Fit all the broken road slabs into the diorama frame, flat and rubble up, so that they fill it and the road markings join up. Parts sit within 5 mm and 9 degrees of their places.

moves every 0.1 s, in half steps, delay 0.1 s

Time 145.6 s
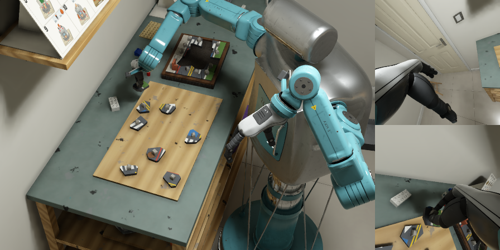C546 R462852646500600499469501595002t515535624i515561625m507543572e513779675 L542749464500600500593500537096t515512623i521394624m504394625e602753441

R562500612500534500500
R569500608502534499500
R575500603502534499500
R581500597502536499500
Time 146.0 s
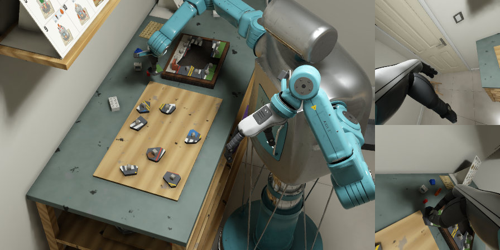C546 R476852669500600500494500600002t515535624i515561625m507543572e531782689 L542749464500600500593500537096t515512623i521394624m504394625e602753441

R589500591500536500500t501501500
R595500585500536500500e602518534
R599502576502536499500e602514530
R605502569501538497500e596498519 Le502500499
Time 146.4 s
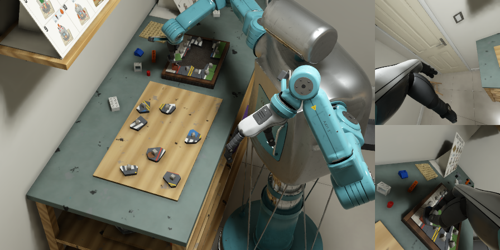C546 R499852689499600500524500597002t516535624i516561625m507543572e553785697 L542749464500600500593500537096t515512623i521394624m504394625e602753441

R610502562499538498500e592472512
R615502554500538500500e587450506
R609508544502536499500t500502499
R597520532502532499500
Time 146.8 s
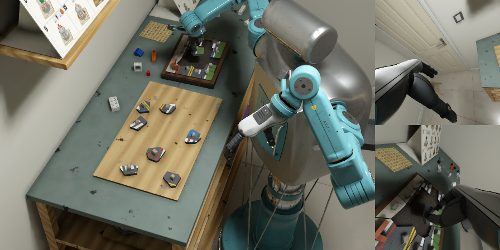C546 R523853700499600500550500587002t516535624i515561625m507543572e572777698 L542749464500600500593500537096t515512623i521394624m504394625e602753441

R574534520499524498500
R544538511499514498500
R519530506t499501500
R505514502500502500500
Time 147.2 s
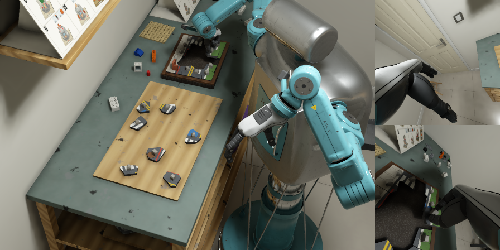C546 R532860702500600500558500582002t515535624i515561625m507543572e577776698 L542749464500600500593500537096t515512623i521394624m504394625e602753441

hold
Rt500501500
hold
R497510499502500499500
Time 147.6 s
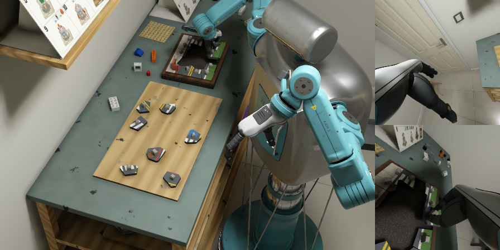C546 R532860702500600500558500581002t515535624i515561625m507543572e577776698 L542749464500600500593500537096t515512623i521394624m504394625e602753441

R496526497501502497500e479514502
R499532498501504497500e479516502
R499526498
R500518500t501501500
